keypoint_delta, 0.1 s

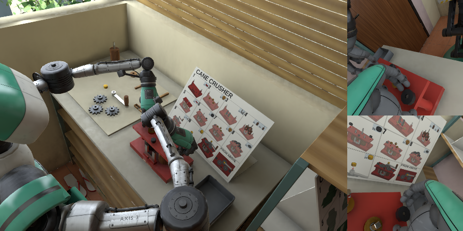R 88 710 571, -1 100 1, 99 1 11, 44, tips 15 17 125, 24 76 125, 6 76 125, -10 40 66, -22 39 59. L -51 709 722, -1 100 -1, -19 0 98, 44, tips 15 -17 124, 24 -76 126, 6 -76 125, -10 -40 66, -22 -39 59. Base. Camera 846, 6 68 73, 100 -9 0

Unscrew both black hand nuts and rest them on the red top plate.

R499499500502500501503499494t500500500i500500500m500500500r500501499l501501500 L500499499502500501495501499t500501500i500500499r500500500l500499500 B500500500
